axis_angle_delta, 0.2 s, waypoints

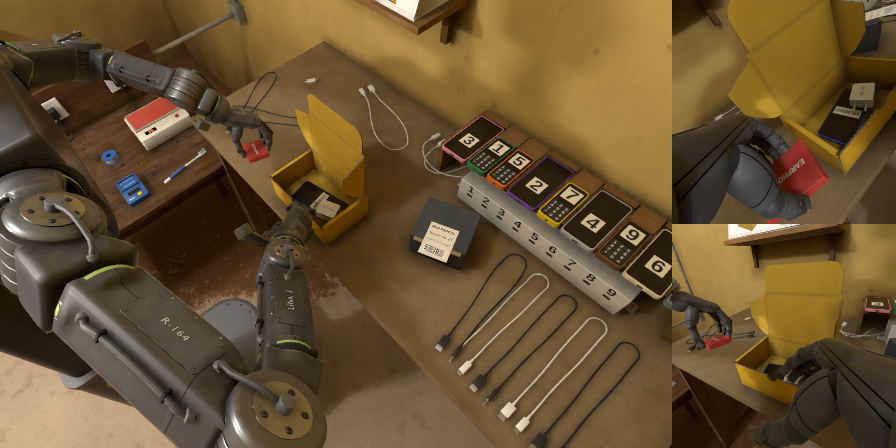R 345 -148 993, -10 70 -70, 98 17 3, 58, tips 13 4 105, 18 74 105, 3 74 105, -11 75 102, -23 73 92. L 430 82 963, -10 -21 -97, -95 30 4, 45, tips 13 -10 105, 18 -67 105, 4 -67 106, -11 -67 102, -23 -63 92. Base. Camera 193 -600 1668, 29 46 -84, 76 -64 -9

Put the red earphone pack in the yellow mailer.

right position: 0.0 0.0 0.0; gripper: 5.8; thumb: 0.0 -0.1 0.0; index: 0.0 0.0 0.0; middle: 0.0 0.0 0.0; ring: 0.0 0.0 0.0; little: -0.1 0.3 -0.1
left position: -0.8 -6.6 -0.4; rotation: -0.41 -0.30 -0.86 4.8; gripper: 3.0; thumb: 0.0 -1.6 -0.2; index: 0.0 1.0 -0.1; middle: 0.0 0.5 -0.1; ring: 0.0 0.2 0.0; little: 0.0 0.0 0.0
base: 0.0 0.0 0.0
